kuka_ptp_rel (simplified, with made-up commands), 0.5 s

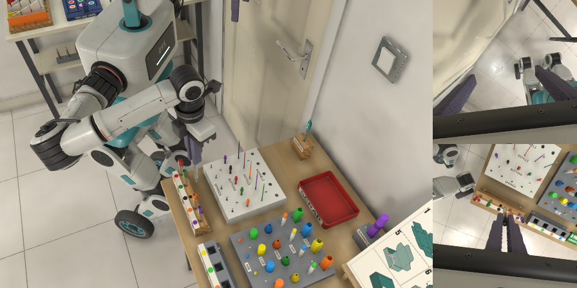R joints 142 62 -115 107 -62 104 -16, 379 -322 219, 1 0 -100, 86 -52 1, 9. L joints -8 125 43 110 -45 103 -139, 316 306 285, 0 0 -100, 0 -100 0, 128. Torso joints 271. Base. Camera 618 -839 988, -20 59 -78, 95 33 0

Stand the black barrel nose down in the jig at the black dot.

R: PTP_REL {A1 -1.22, A2 7.43, A3 -6.40, A4 10.03, A5 -6.05, A6 -6.52, A7 17.37}
R: GRIP(0.3)
L: PTP_REL {A1 0.07, A2 -0.02, A3 0.01, A4 0.14, A5 0.02, A6 -0.03, A7 0.10}
